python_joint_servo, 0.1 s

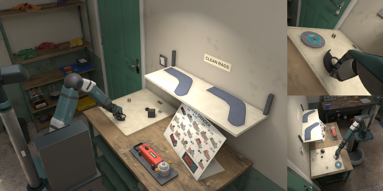R joints 67 26 120 -3 9, 284 -478 28, 9 3 -100, 27 -96 -1, 0, tips 14 41 124, 18 52 125, 4 54 124. Torso joints 577. Base. Camera -1027 161 1139, 70 -47 -54, -57 -82 -2
arm.servo_j([1.171, 0.457, 2.093, -0.052, 0.160])
arm.gripper.move(0.000)
arm.move_thumb(0.014, 0.041, 0.124)
arm.move_index(0.018, 0.052, 0.125)
arm.move_middle(0.004, 0.054, 0.124)
torso.move(0.577)
base.move(0.000, 0.000, 0.000)

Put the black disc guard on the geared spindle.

arm.servo_j([1.171, 0.445, 2.091, -0.038, 0.160])
arm.move_thumb(0.022, 0.082, 0.096)
arm.move_index(0.019, 0.022, 0.107)
arm.move_middle(0.005, 0.040, 0.117)
